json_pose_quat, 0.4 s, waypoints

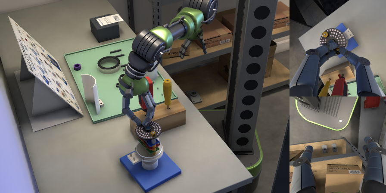R 116 -246 655, 6 15 -99, 91 40 12, 126, tips 0 -75 146, 12 74 147, -12 74 147. L 357 713 1052, -17 34 -92, 96 -15 -24, 6, tips 0 12 146, 12 -10 146, -12 -12 146. Base. Camera 297 1639 1902, 4 -77 -63, -100 -2 -4
{"right": {"position": [0.116, -0.246, 0.655], "rotation": [0.018, -0.541, -0.837, -0.081], "gripper": 0.126, "thumb": [0.000, -0.075, 0.146], "index": [0.012, 0.074, 0.147], "middle": [-0.012, 0.074, 0.147]}, "left": {"position": [0.357, 0.713, 1.052], "rotation": [0.191, -0.758, -0.622, -0.043], "gripper": 0.006, "thumb": [0.000, 0.012, 0.146], "index": [0.012, -0.010, 0.146], "middle": [-0.012, -0.012, 0.146]}, "base": [0.000, 0.000, 0.000]}

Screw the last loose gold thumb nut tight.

{"right": {"position": [0.115, -0.245, 0.656]}, "left": {"position": [0.357, 0.715, 1.059], "rotation": [0.188, -0.717, -0.671, -0.031], "gripper": 0.003, "thumb": [0.000, 0.011, 0.146], "middle": [-0.012, -0.008, 0.146]}}
